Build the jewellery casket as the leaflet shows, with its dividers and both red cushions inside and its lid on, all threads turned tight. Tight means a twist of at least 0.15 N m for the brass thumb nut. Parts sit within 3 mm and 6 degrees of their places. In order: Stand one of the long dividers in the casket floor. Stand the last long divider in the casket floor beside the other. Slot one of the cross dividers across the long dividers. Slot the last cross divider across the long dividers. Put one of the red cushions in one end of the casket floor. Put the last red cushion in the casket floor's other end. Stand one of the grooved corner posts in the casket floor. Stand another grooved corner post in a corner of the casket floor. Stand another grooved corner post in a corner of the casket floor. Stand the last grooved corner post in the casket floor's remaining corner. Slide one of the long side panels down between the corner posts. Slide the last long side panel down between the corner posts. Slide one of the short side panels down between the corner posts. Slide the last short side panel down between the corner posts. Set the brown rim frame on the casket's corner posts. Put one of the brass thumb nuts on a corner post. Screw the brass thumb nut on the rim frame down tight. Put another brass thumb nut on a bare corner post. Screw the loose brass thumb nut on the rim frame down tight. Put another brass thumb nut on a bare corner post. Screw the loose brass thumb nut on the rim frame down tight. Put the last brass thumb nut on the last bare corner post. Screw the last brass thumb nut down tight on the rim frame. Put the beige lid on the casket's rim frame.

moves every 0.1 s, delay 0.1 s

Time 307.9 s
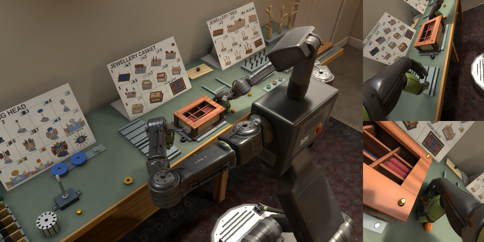C542 R545786583500600500433500574023t517520606i517573608m506543574r490540566l478539560e627708593 L480754491500600500486500401013t515467624i523439625m506439626r491460566l479461559e483699394

Rt501506500i501494500
Rt501512500i501488500
Ri501489500
Rt500508500i500494500
Rt499496500i500499499l500500499
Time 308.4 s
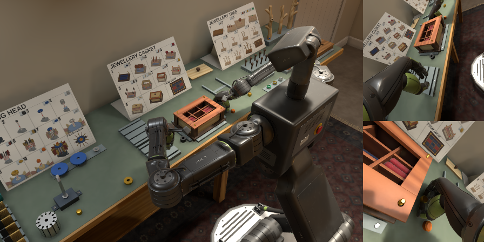C542 R545786583500600500433500574008t517530607i518563609m506543574r490540566l478539560e627708593 L480754491500600500486500401013t515467624i523439625m506439626r491460566l479461559e483699394

Rt500497499i501496497m500500498r500500498l501500498
Rt500501498i501493496m500500497r500500497l501500497
Rt500503498m500500497r500500497
R501499500t500507498i501492498m500500497r500500497l501500497
